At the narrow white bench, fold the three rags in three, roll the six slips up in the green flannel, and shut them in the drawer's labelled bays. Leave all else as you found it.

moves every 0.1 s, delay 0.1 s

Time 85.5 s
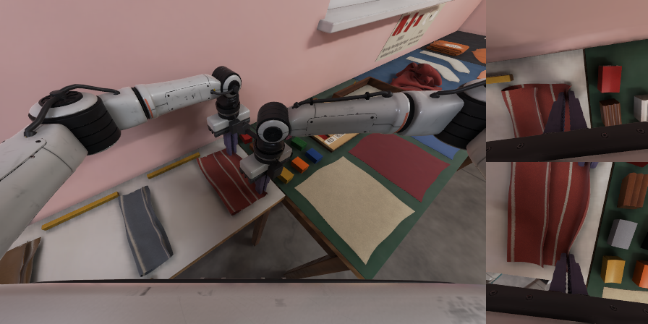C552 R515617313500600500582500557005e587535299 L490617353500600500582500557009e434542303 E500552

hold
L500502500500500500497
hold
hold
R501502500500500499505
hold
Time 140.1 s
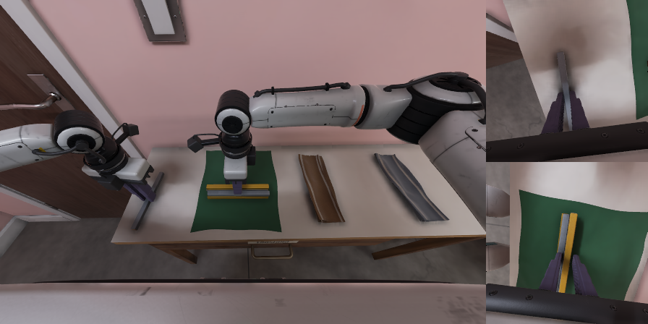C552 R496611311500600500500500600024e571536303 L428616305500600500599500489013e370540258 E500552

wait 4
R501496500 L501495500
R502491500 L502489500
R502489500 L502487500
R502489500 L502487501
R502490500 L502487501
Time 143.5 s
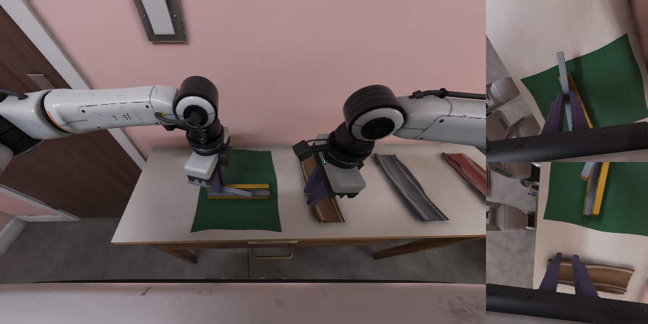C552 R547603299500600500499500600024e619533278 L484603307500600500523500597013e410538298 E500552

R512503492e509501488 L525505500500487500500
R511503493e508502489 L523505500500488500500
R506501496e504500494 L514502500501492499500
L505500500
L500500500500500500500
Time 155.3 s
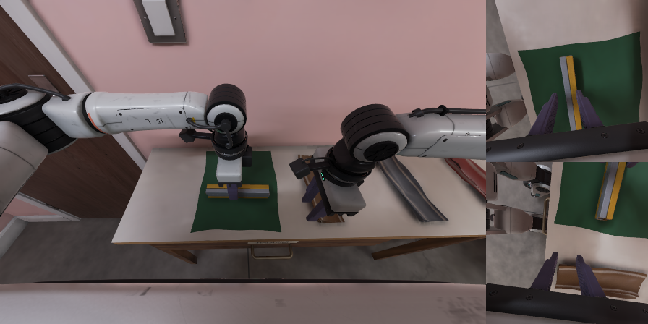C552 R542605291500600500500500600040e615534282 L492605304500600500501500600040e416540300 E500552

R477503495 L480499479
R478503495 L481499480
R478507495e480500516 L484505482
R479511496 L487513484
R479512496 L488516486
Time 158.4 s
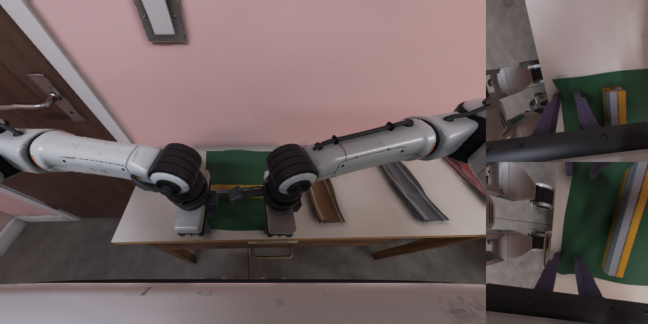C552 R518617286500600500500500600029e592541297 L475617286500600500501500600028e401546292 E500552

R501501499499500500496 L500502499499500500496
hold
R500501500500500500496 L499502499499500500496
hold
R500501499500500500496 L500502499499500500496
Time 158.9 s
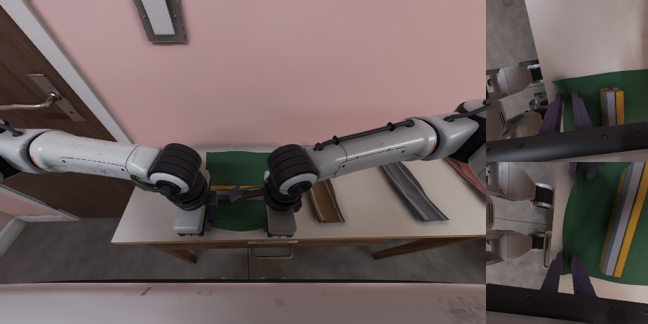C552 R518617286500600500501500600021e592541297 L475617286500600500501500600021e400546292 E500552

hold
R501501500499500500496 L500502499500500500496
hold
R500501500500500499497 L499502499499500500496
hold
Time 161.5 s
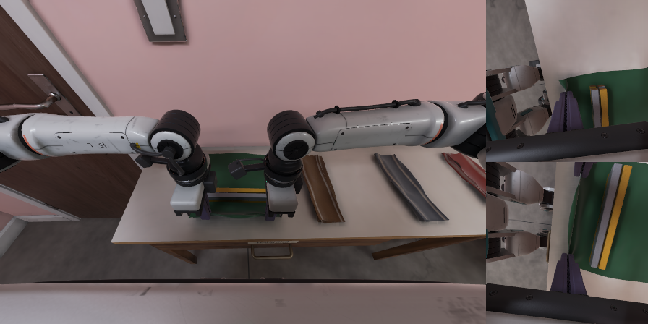C552 R518609289500599487501513599002e594537296 L475609290500599487501513599002e401542293 E500552

R500492508495500499500 L500492509495500500500
R500493510495500499500 L500493510495500500500
R500494511495500500500 L500494511495500500500
R500494511494500500500e496496502 L500494511495500500500
R500495510494500500500 L500495511494500500500
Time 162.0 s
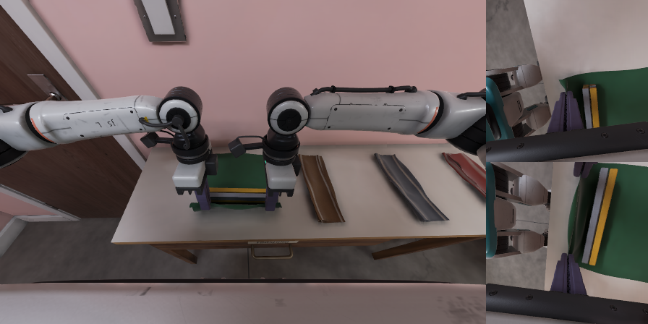C552 R518604294500597478501522597002e592536297 L476604295500597477501523597002e402541294 E500552

R500496511495500500500 L500497511494500500500
R501498511495500500500 L500498511495500500500
R501499511494500500500 L500498510495500500500
R500500510494500500500 L500499509495500500500
R500501508495500500500 L500501508495500500500
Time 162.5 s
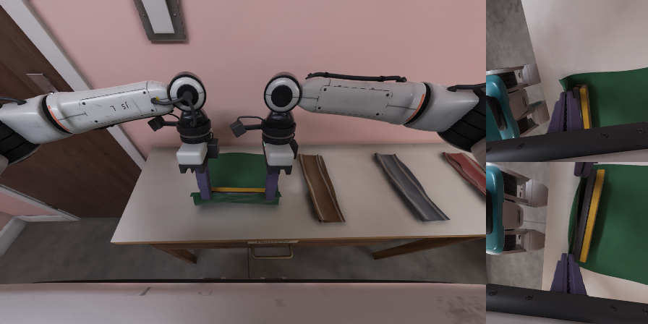C552 R519602300500594467501533594002e589537298 L476602301500594467502533594002e406541296 E500552

R500501507495500500500 L500502508495500500500
R500501507495500500500 L500501507494500500500
R500503507495500499500 L500503507495500500500
R501504506496500499500 L500504506496500500500
R500505506496500500500 L500505506496500500500
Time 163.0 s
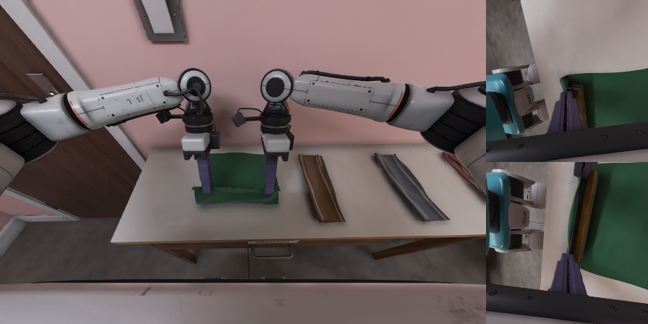C552 R519603304501590457502543590002e585539300 L476603305501590457502543590002e410543297 E500552

R500504505496500500500 L500504506496500500500
R500503503 L500503504
L500501501499500500500
R501500501500500500500
hold
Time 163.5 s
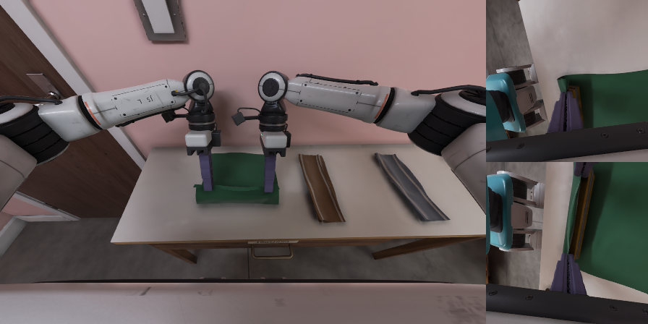C552 R519605306501588453501547588002e583540300 L476605307501588453502547588002e412544298 E500552

R500500500
hold
R500501501 L500501501
R500502502 L500502502
hold
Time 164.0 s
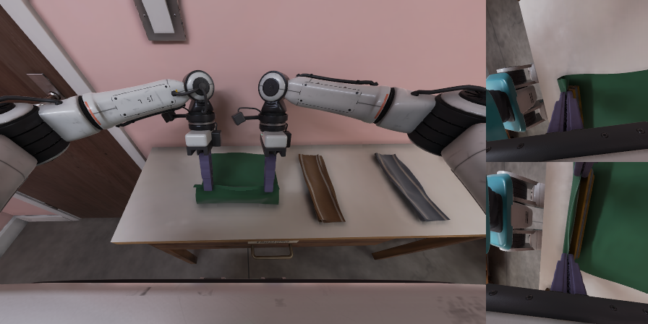C552 R519605307501588453502547588002e583540300 L476605307501588453502547588002e412544298 E500552

hold
R500500500
hold
R500500500500500500526 L500500500500500500526
hold
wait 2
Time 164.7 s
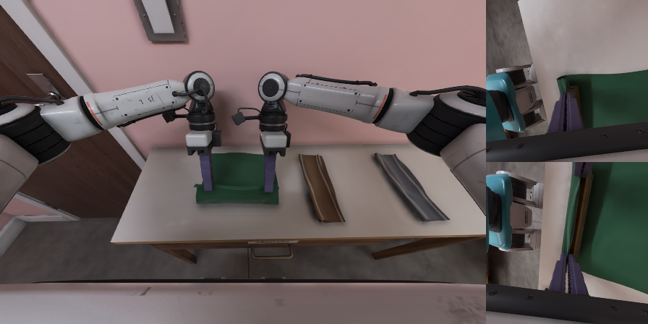C552 R519605307501588453502547588017e583541300 L476605308501588453502547588002e412544298 E500552

hold
hold
hold
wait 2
R500501500506500500500 L500501500507500500500
R500502500513500500500 L500501499513500500500
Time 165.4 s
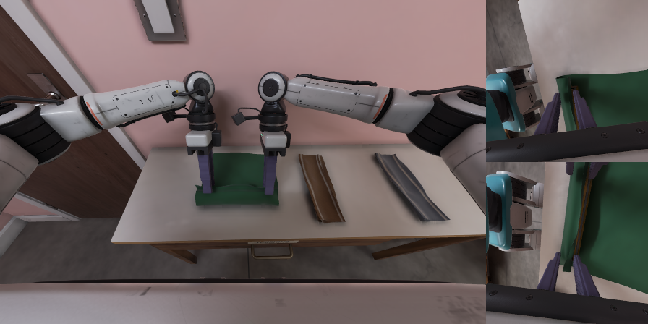C552 R519605307501590456502544590028e584540300 L476606307501590457502543590028e411544297 E500552

R500501499516500500500 L500501498516500500500e484490494
R500501499516500500500 L500501499516500500500
R500502499516500501500 L499501500516500501500
R500502500516500501500e510490496 L499501500516500501500
R500500500516500500500 L500501500515500500500
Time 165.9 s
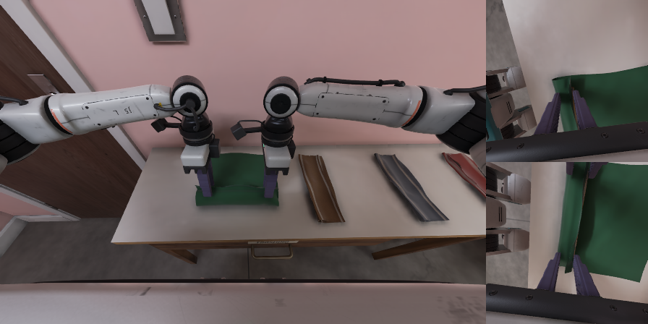C552 R519607306500599483501517599028e590537298 L476607307500599483501517599028e405540295 E500552

R499500500514500500500 L500501500514500500500
R499500504508500500500 L500500504509500500500
R500500509 L500500509
R500501511500500500500 L499500511
R500501510 L500500510
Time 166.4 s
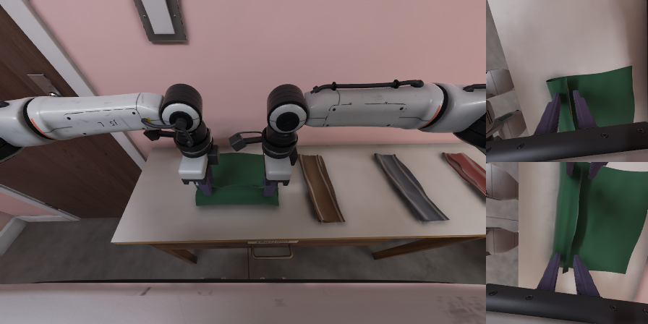C552 R518607309500600500502500600028e592533297 L475607310500600500501500600028e402539294 E500552

R500500510 L500500510
R500500511 L500500511
R500500511 L500501511
R500500510 L500501511
R499501510 L500500510
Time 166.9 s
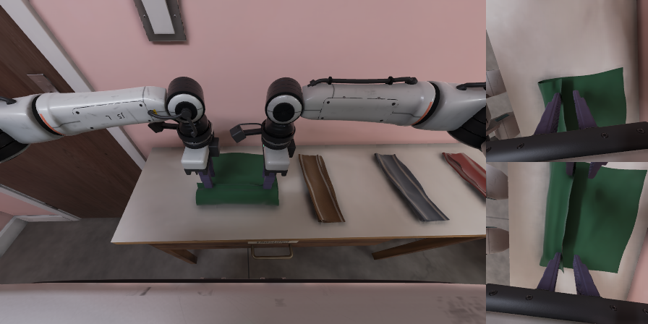C552 R518607315500600500501500600028e591534298 L475607316500600500501500600028e404539295 E500552

R499501510 L499500510
R500500506 L499500506
L500500502
hold
hold
R500494494500500500522 L500494493500500500522
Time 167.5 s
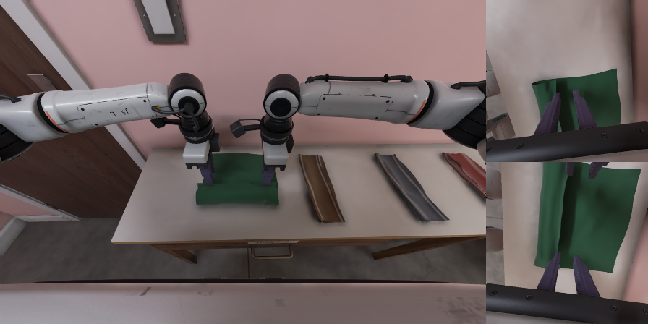C552 R518607318500600500501500600028e590534298 L475607319500600500501500600028e404539295 E500552

R500490486 L500489486
R501492480 L500492480
R501498477 L501498476
R500500475e505496498 L501501475
R500501476 L500502477
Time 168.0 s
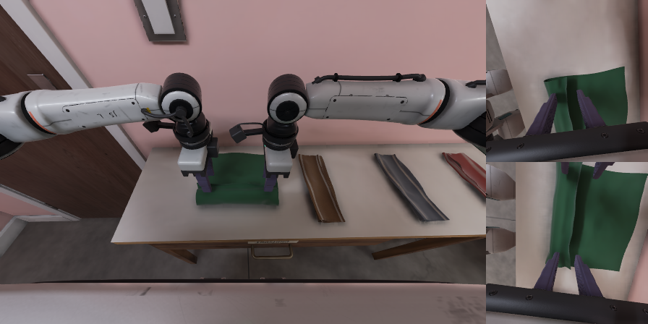C552 R518604310500600500501500600045e592533297 L475604311500600500501500600050e402538294 E500552

R500505486 L500505486
R500509495 L500508495
R500506500 L500506500
hold
hold
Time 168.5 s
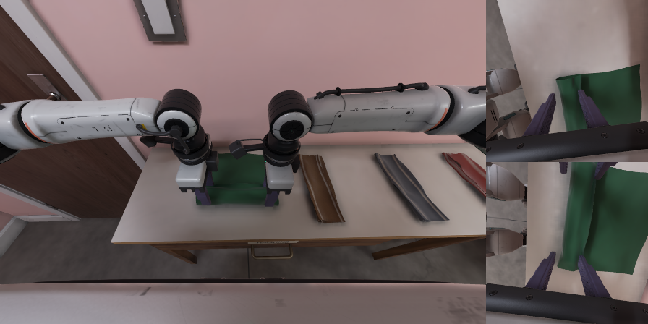C552 R518607303500600500501500600050e593533297 L475606304500600500501500600050e401539293 E500552

hold
R500505500 L500505500
R500510500 L500510500
R500511500 L500511500
R500511500 L500511500
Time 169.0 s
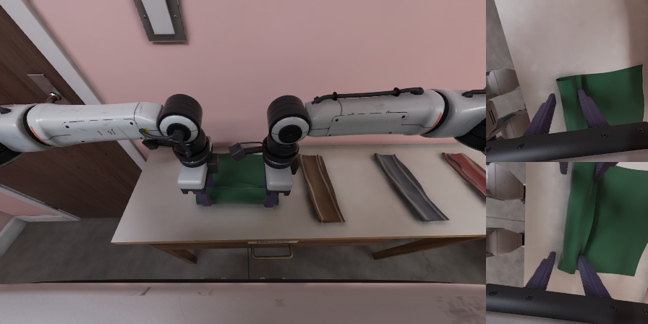C552 R518610303500600500501500600050e593535297 L475610304500600500501500600050e401541293 E500552

R500511500 L500511500
R500511500 L500511500e500501500
R500511500 L500511500
R500510500 L500510500
R500506500 L500506500
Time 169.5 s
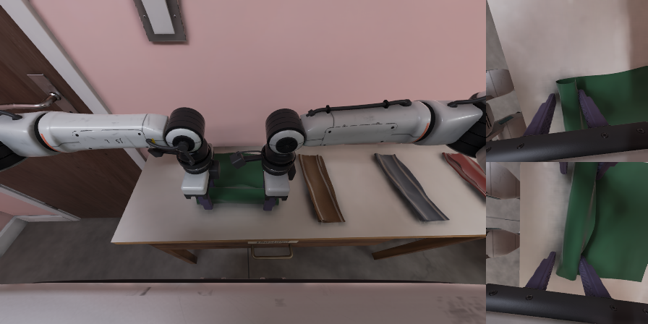C552 R518615303500600500501500600050e593538297 L475615304500600500501500600050e401542293 E500552

L500502500
L500500500
hold
R500500500500500500497 L500500500500500500497
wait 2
L500500500500500500497
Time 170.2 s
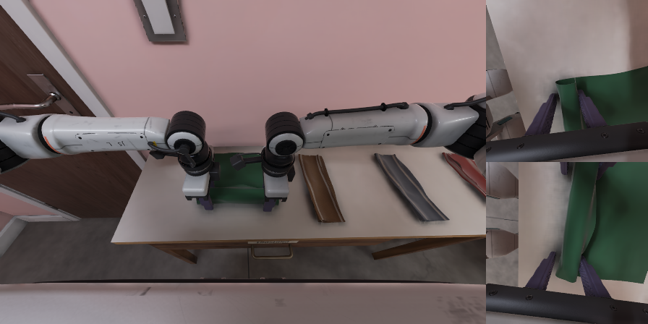C552 R518616303500600500501500600047e593539297 L476616304500600500501500600047e402543293 E500552

R500500500500500500497
L500500500500500500497
R500500500500500500497
L500500500500500500497
R500500500500500500497
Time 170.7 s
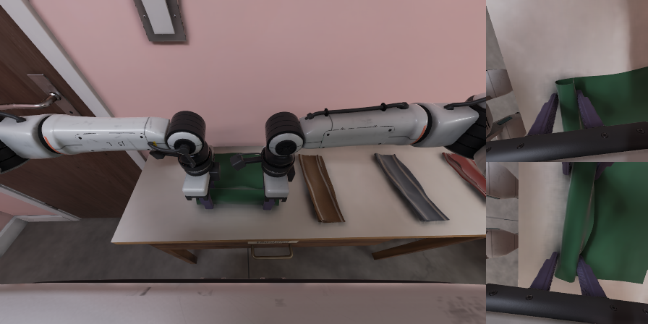C552 R518616303500600500501500600041e592539297 L476616304500600500501500600038e402543293 E500552

L500500500500500500497
R500500500500500500497
L500500500500500500497
R500500500500500500497
L500500500500500500497
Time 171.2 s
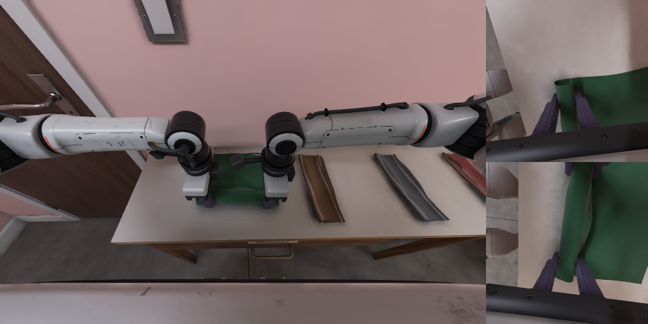C552 R518616303500600500501500600033e592539297 L476616304500600500501500600032e402543293 E500552

R500500500500500500497
L500500500500500500497
R500501500500500500497
hold
R500501500500500500497
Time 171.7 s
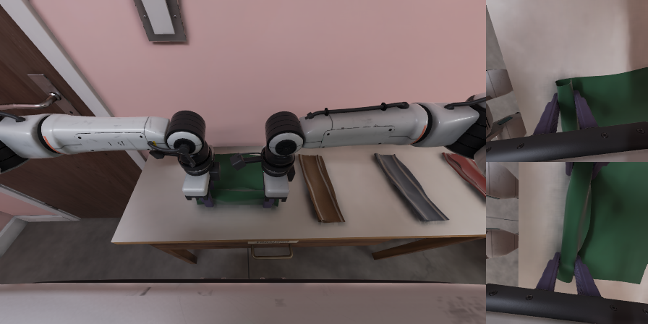C552 R518616304500600500501500600030e592539297 L476616304500600500502500600030e402543293 E500552

hold
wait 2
R500501496 L500501497
R500501493 L500501494
R501501492 L500501492
R501501492 L500501491
